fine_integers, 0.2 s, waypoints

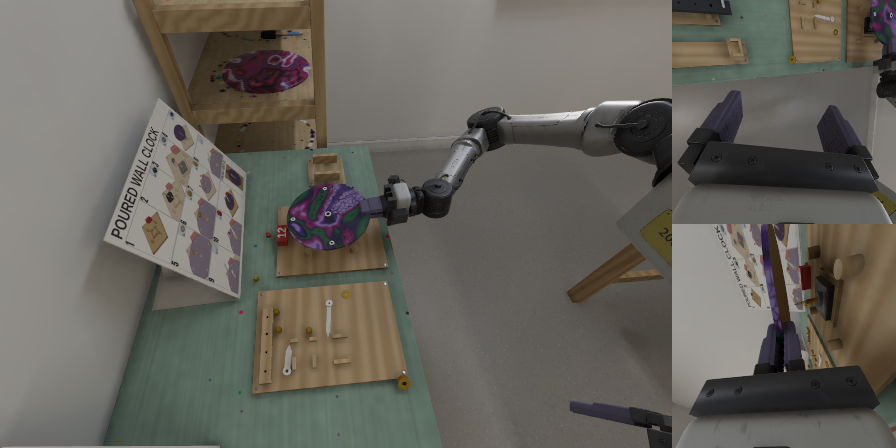R 559 -332 86, 99 -7 -11, -10 1 -99, 6. L 467 191 274, 43 -39 -81, -35 -90 25, 94. Base. Camera 719 145 659, -11 -61 -79, -98 18 1
55868,-33199,8611,-12491,13398,-12017,592,46657,19138,27421,26724,-3986,7269,9400,0,0,0

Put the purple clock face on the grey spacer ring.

55963,-32631,8219,-12468,13433,-12075,42,46655,19090,27409,26712,-3985,7270,9400,-5,15,-1
